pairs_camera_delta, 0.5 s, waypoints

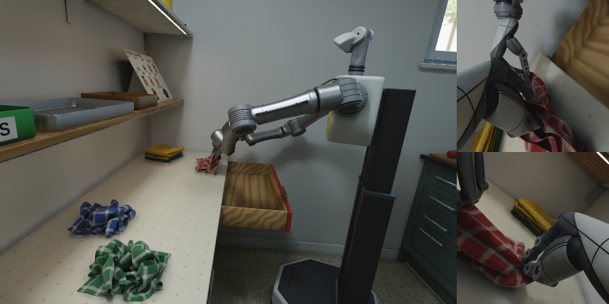R -69 2 1660, -42 87 25, -91 -42 -8, 0, tips 18 44 134, 26 55 136, 3 51 134, -11 49 131. L -76 40 1512, -34 78 53, -22 48 -85, 0, tips 16 -38 135, 23 -50 125, 5 -48 121, -11 -60 131. Base. Camera 1313, 7 -96 -26

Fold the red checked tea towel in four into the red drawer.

R: position x=+21 y=+25 z=+10 rotation rx=+0.1 ry=-0.1 rz=+0.4 thumb thumb_x=+5 thumb_y=+35 thumb_z=-19 index index_x=-7 index_y=-24 index_z=-11 middle middle_x=+3 middle_y=-10 middle_z=-6 ring ring_x=+0 ring_y=+3 ring_z=+1 | L: position x=+19 y=+26 z=+5 rotation rx=+0.4 ry=-0.8 rz=+0.6 thumb thumb_x=+3 thumb_y=-17 thumb_z=-5 index index_x=-2 index_y=+11 index_z=-7 middle middle_x=+0 middle_y=+10 middle_z=-9 ring ring_x=+0 ring_y=+0 ring_z=+0
